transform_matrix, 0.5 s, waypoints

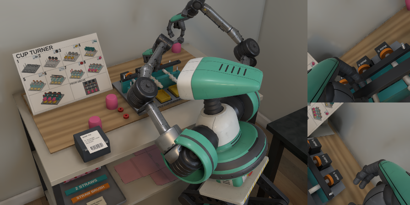R 524 -393 272, 0 0 -100, 100 1 0, 35, tips 15 22 125, 24 72 126, 6 72 125, -10 40 66, -21 39 59. L 544 -226 167, 4 -2 -100, -91 40 -4, 15, tips 15 -28 125, 23 -58 126, 7 -59 125, -10 -43 55, -22 -42 51. Base. Camera -291 976 1064, 46 -65 -61, -82 -57 -1
right matrix: -0.015 1.000 0.001 0.524 1.000 0.015 0.004 -0.393 0.004 0.001 -1.000 0.272; gripper: 0.035; thumb: 0.015 0.022 0.125; index: 0.024 0.072 0.126; middle: 0.006 0.072 0.125; ring: -0.010 0.040 0.066; little: -0.021 0.039 0.059
left matrix: -0.404 -0.914 0.037 0.544 -0.915 0.404 -0.021 -0.226 0.004 -0.042 -0.999 0.167; gripper: 0.015; thumb: 0.015 -0.028 0.125; index: 0.023 -0.058 0.126; middle: 0.007 -0.059 0.125; ring: -0.010 -0.043 0.055; little: -0.022 -0.042 0.051
base: 0.000 0.000 0.000

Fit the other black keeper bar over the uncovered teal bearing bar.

right thumb: 0.015 0.022 0.124; middle: 0.006 0.071 0.125; little: -0.022 0.039 0.058
left matrix: -0.404 -0.914 0.037 0.544 -0.915 0.404 -0.021 -0.226 0.004 -0.042 -0.999 0.158; gripper: 0.001; thumb: 0.017 -0.044 0.121; index: 0.022 -0.050 0.123; middle: 0.006 -0.053 0.123; ring: -0.010 -0.042 0.056
base: 0.000 0.001 0.001
